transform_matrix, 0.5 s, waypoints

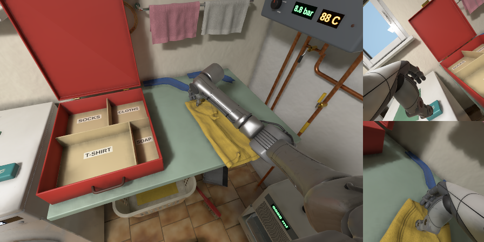R 799 -225 18, -2 -1 -100, 98 18 -2, 40, tips 14 22 134, 24 78 136, 7 78 136, -11 79 131. L 460 482 187, 42 6 -91, -90 -11 -42, 70, tips 12 -8 134, 25 -94 136, 7 -94 136, -11 -94 132. Base. Head -12 46. Camera 133 -14 583, 68 -14 -72, -20 -98 0
right matrix: -0.180 0.984 -0.021 0.799 0.984 0.180 -0.005 -0.225 -0.002 -0.021 -1.000 0.018; gripper: 0.040; thumb: 0.014 0.022 0.134; index: 0.024 0.078 0.136; middle: 0.007 0.078 0.136; ring: -0.011 0.079 0.131
left matrix: 0.127 -0.900 0.417 0.460 -0.992 -0.114 0.056 0.482 -0.003 -0.421 -0.907 0.187; gripper: 0.070; thumb: 0.012 -0.008 0.134; index: 0.025 -0.094 0.136; middle: 0.007 -0.094 0.136; ring: -0.011 -0.094 0.132
base: 0.000 0.000 0.000
head: -0.202 0.801

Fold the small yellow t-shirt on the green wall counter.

right matrix: -0.179 0.984 -0.022 0.798 0.984 0.179 -0.005 -0.225 -0.001 -0.023 -1.000 0.014; gripper: 0.024; thumb: 0.015 0.037 0.131; index: 0.024 0.069 0.134; middle: 0.007 0.074 0.134; ring: -0.011 0.073 0.131
left matrix: 0.126 -0.900 0.416 0.460 -0.992 -0.113 0.056 0.482 -0.003 -0.420 -0.907 0.187; gripper: 0.069; thumb: 0.011 -0.008 0.134; index: 0.025 -0.093 0.136
